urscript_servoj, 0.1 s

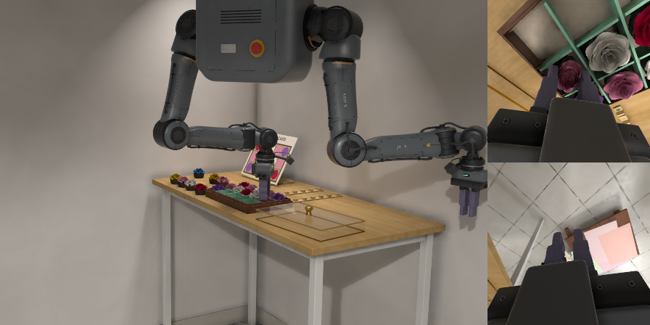R joints -6 2 55 102 30 -102 -68, 201 -590 886, 0 0 -100, -28 -96 0, 16. L joints -19 9 -23 110 -14 -90 147, 277 118 828, 0 0 -100, 95 30 0, 31. Torso joints 554. Base. Camera -1572 -919 1299, 84 51 -16, 52 -85 1
servoj([-0.0979, 0.0381, 0.9513, 1.7780, 0.5321, -1.7773, -1.1885]) # right
rq_move(212) # right
servoj([-0.3259, 0.1533, -0.4101, 1.9271, -0.2451, -1.5686, 2.5593]) # left
rq_move(172) # left
set_torso([0.554])
set_base([0.000, 0.000, 0.0000])

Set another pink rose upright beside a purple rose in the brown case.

servoj([-0.3262, 0.1540, -0.4115, 1.9253, -0.2448, -1.5668, 2.5603]) # left
rq_move(92) # left
